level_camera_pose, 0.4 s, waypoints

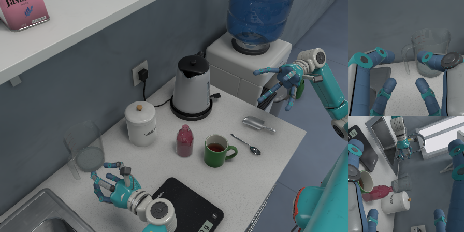R 307 603 678, -76 7 -65, -62 -41 67, 126, tips 0 -73 123, 72 0 123, 0 72 123, -72 0 123. L -193 690 424, -78 14 61, 43 -60 68, 44, tips 0 28 123, 29 0 123, 0 -29 123, -29 0 123. Camera 877, 0 73 68, 100 0 0
R577651419424507435438459567126t500500500i500500500m500500500r500500500 L452673356422514561543440568044t500500500i500500500m500500500r500500500

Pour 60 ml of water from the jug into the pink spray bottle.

L446680365412526539513434574044
